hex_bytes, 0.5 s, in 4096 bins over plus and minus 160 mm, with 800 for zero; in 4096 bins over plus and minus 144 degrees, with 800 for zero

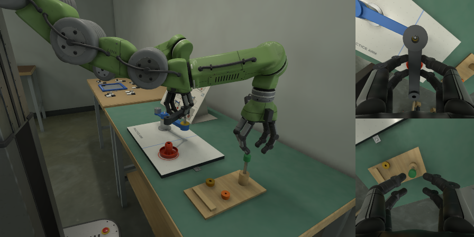R 234 307 540, 0 100 0, 99 0 14, 34, tips 19 -25 147, 18 25 147, -18 25 147, -18 -26 146. L 9 294 776, 0 100 0, 86 0 -50, 19, tips 18 17 146, 18 -18 146, -18 -18 146, -18 18 146. Base. Camera 461, 1 38 93, 100 -2 0

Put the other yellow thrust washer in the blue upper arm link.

800800800800800800B998008008008008008008008008008008008007F87FE914801803804F7180084A8388007B384D8007AD84D80086085A800800800
